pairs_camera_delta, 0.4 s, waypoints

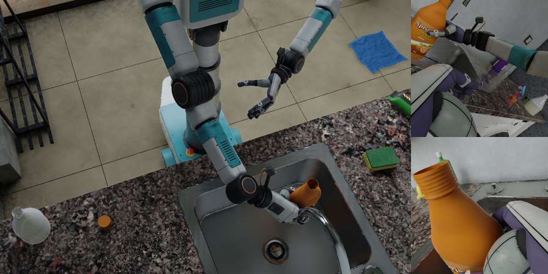R 295 194 1364, 66 -12 74, 55 75 -36, 54, tips 15 12 123, 21 81 123, 4 81 123, -13 80 120, -28 73 107. L 136 -128 1490, -96 26 -1, -24 -85 46, 93, tips 15 10 122, 21 -104 119, 4 -105 123, -13 -106 120, -28 -101 99. Camera 2249, 2 -48 -88

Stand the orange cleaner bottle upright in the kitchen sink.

R: position x=-2 y=+21 z=+36 rotation rx=+0.0 ry=+0.0 rz=+0.0 grip=-15 thumb thumb_x=+4 thumb_y=+51 thumb_z=-23 index index_x=-1 index_y=-34 index_z=-7 middle middle_x=+0 middle_y=-21 middle_z=-5 ring ring_x=+1 ring_y=-6 ring_z=-1 little little_x=+1 little_y=-3 little_z=+0 | L: position x=-1 y=+20 z=+39 thumb thumb_x=+0 thumb_y=-1 thumb_z=+0 index index_x=+0 index_y=+0 index_z=+0 middle middle_x=+0 middle_y=+0 middle_z=+0 ring ring_x=+0 ring_y=+0 ring_z=+0 little little_x=+0 little_y=+0 little_z=+0
